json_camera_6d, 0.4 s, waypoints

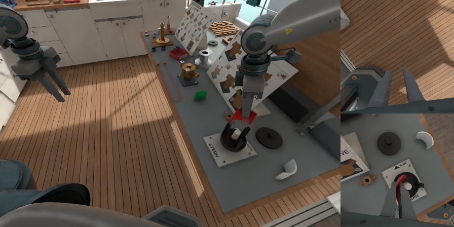R 270 -6 520, 22 69 69, -30 72 -62, 7. L -422 -71 574, 1 65 76, 14 -76 64, 29. Base. Camera 579, 0 -65 -76
{"right": {"position": [0.270, -0.006, 0.520], "rotation": [0.927, 0.070, -0.369, -0.302, 0.723, -0.621], "gripper": 0.007}, "left": {"position": [-0.422, -0.071, 0.574], "rotation": [-0.990, -0.102, 0.097, 0.140, -0.756, 0.639], "gripper": 0.029}, "base": [0.000, 0.000, 0.000]}

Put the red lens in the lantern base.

{"right": {"position": [0.271, 0.009, 0.540], "rotation": [0.922, 0.083, -0.377, -0.320, 0.712, -0.625], "gripper": 0.000}, "left": {"position": [-0.422, -0.072, 0.575], "rotation": [-0.990, -0.102, 0.096, 0.140, -0.756, 0.640], "gripper": 0.029}, "base": [0.000, 0.000, -0.001]}
